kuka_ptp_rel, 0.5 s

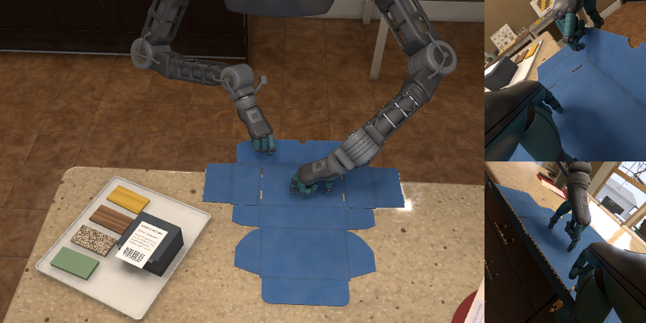R joints 7 31 -50 126 6 -67 29, 384 -23 40, 9 6 -99, 85 52 11, 29, tips 15 16 107, 16 78 107, 6 43 74, -10 40 66. L joints 45 38 -62 86 87 -62 -58, 512 117 16, 0 0 -100, -2 100 0, 54, tips 15 -1 124, 14 -98 124, 6 -44 74, -10 -41 66. Torso joints 485. Base. Camera 1453 26 1150, -67 -7 -74, -8 100 -2

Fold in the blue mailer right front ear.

R: PTP_REL {A1 -0.30, A2 2.70, A3 0.82, A4 0.42, A5 2.70, A6 3.37, A7 -1.48}
R: GRIP(29.2)
L: GRIP(41.5)
L: SET_thumb({thumb_x 0.2, thumb_y -1.1, thumb_z -0.3})
L: SET_index({index_x 0.9, index_y 16.7, index_z 2.5})
